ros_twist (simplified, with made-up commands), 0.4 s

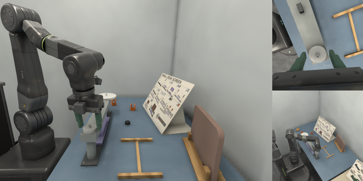R 369 -168 142, 4 16 -99, 97 -26 -1, 64. Base. Camera 507 -652 405, 6 97 -25, 100 -6 3

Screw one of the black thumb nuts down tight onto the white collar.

twist: {linear: {x: 0.068, y: 0.134, z: 0.096}, angular: {x: -0.09, y: 0.00, z: 0.29}}
gripper: {position: 0.061}
cmd_vel: {linear: {x: 0.000, y: 0.000}, angular: {z: 0.000}}
